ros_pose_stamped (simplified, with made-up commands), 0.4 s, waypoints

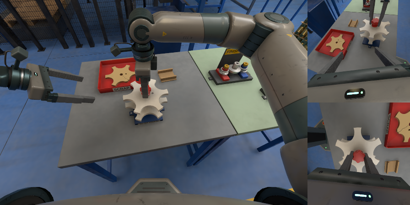R 506 37 1022, 0 0 -100, 100 0 0, 42. L 485 275 1058, 42 -60 -68, -82 -57 0, 128. Base. Head 0 53. Camera 129 3 1441, 60 0 -80, 0 -100 0
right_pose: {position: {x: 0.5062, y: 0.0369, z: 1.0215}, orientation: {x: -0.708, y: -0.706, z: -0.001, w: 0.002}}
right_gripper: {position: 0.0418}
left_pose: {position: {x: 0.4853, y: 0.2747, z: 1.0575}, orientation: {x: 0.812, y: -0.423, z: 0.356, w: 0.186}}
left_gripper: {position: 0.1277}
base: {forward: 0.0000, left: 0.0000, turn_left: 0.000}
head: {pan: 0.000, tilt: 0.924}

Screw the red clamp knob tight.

right_pose: {position: {x: 0.5058, y: 0.0367, z: 1.0223}, orientation: {x: -0.970, y: -0.243, z: -0.002, w: 0.001}}
right_gripper: {position: 0.0319}
left_pose: {position: {x: 0.4854, y: 0.2746, z: 1.0575}, orientation: {x: 0.813, y: -0.423, z: 0.354, w: 0.185}}
head: {pan: 0.008, tilt: 0.906}
